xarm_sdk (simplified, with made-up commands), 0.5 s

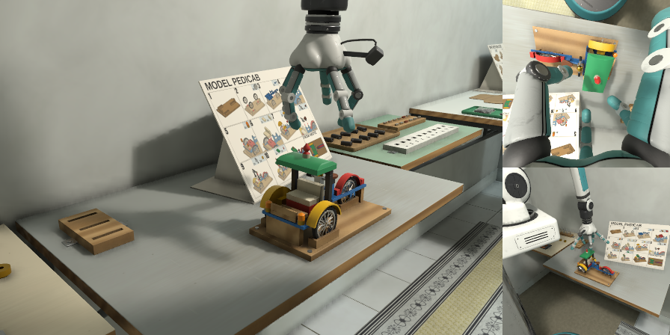R 446 158 223, 2 1 -100, 42 91 2, 78, tips 0 -47 147, 112 -36 129, 28 38 146, -27 38 146, -113 -36 129. Base. Camera -219 581 388, 87 -38 -31, -40 -91 0
arm.set_servo_cartesian([445.7, 158.1, 223.4, 178.7, 0.8, 155.4])
arm.set_gripper_position(418)
arm.move_thumb(0.0, -47.2, 146.7)
arm.move_index(112.1, -36.3, 129.4)
arm.move_middle(27.5, 37.8, 146.2)
arm.move_ring(-27.1, 38.0, 146.5)
arm.move_little(-112.6, -36.3, 129.5)
base.move(0.0, 0.0, 0.0)

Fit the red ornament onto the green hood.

arm.set_servo_cartesian([468.3, 98.3, 265.0, 178.8, 0.8, 155.3])
arm.set_gripper_position(641)
arm.move_thumb(0.0, -69.0, 146.7)
arm.move_index(112.0, -36.1, 129.6)
arm.move_middle(40.7, 55.5, 146.3)
arm.move_ring(-40.1, 55.9, 146.6)
arm.move_little(-111.8, -36.3, 129.5)
base.move(0.1, -0.1, 0.0)
